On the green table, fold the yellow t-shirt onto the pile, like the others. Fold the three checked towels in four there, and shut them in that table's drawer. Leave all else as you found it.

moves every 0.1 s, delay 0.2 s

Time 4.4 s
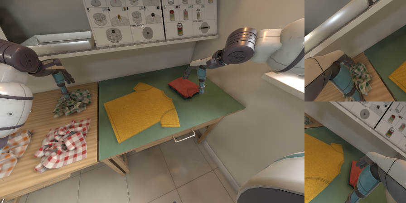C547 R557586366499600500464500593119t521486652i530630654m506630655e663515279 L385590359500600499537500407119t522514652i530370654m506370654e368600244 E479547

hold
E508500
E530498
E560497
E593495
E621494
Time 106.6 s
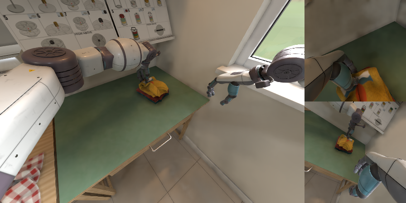C546 R584590344500600501453500588049t522523653i530593655m506593655e673543236 L486619421520597483574474438000t521450651i529430653m506429653e428541321 E491546

hold
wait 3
L498499502501500501500t502492498i500506499
L496498504501501502500t501499500i500501500m500499500
L496497504502501502500t500510502i500493501m500493501
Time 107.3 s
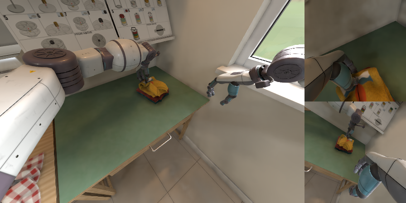C546 R584590344500600501453500588049t522523653i530593655m506593655e673543236 L486620421520596483574474439000t521450651i529430653m506429653e427542321 E491546

L496497504502500502500t500509502i500495501m500496501
L496497504502500503500t500512502i500492501m500494501
L497497503502500503500t500506501i500497501m500498501
L498496502502500502500t500506500i500495500m500495500
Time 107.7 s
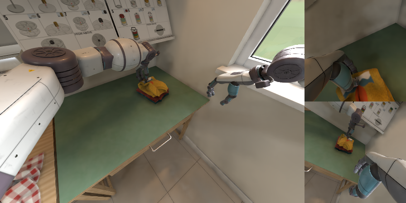C546 R584590344500600501453500588049t522523653i530593655m506593655e673543236 L484619423518597486575477437011t521457652i530425654m506424654e427541321 E491546

L497496502502500502500t500501500i500499500m500499500
L497497503502500503500t500504500i500496500m500496500
L498497502502500503500t500501500i500498500m500498500
L498497502502500502500t500505500i500495500m500495500
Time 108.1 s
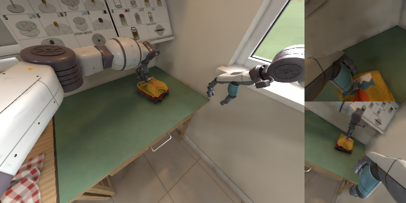C546 R584590344500600501453500588049t522523653i530593655m506593655e673543236 L483617424514598488575482437023t521464653i530421654m506420654e428540321 E491546

L498497502502500502500t500501500i500499500m500499500
L499498501502500503500t500504500i500496500m500496500
L499498500502500503500t500506500i500494500m500494500
L499498500502500502500t500507500i500493500m500493500
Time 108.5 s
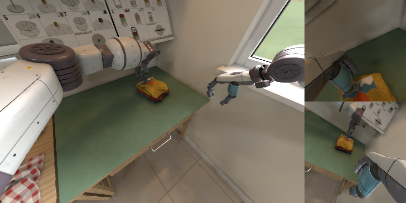C546 R584590344500600501453500588049t522523653i530593655m506593655e673543236 L481616425510599491576487436030t521467653i530417654m506417654e428539321 E491546

L500498500502500502500e501493500
L500499500e501496500
Le500500500
hold
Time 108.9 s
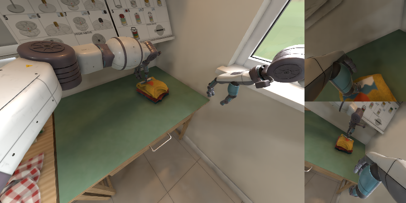C546 R584590344500600501453500588049t522523653i530593655m506593655e674543236 L481615426507600495576491436042t521473653i530410654m506410654e428537321 E491546

hold
L502491499501501501500
L504482498502501503500
L505478496503502504500
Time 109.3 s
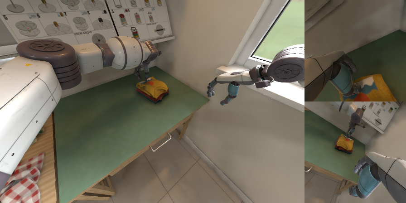C546 R584590344500600501453500588049t522523653i530593655m506593655e674543236 L481615426506600495576492436043t521474653i530410654m506410654e428537321 E491546

L506480494503503504500e497483498
L506483493502503502500e496483498
L507486492501504501500e495487498
L508490489500505501500
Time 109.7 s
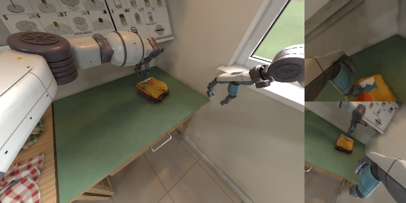C546 R584590344500600501453500588049t522523653i530593655m506593655e673543236 L483607424501600499575498433043t521474653i530410654m506410654e427531321 E491546

L511492486500506500500
L514493482500506500500
L515492479500507500500
L516493477499508500500
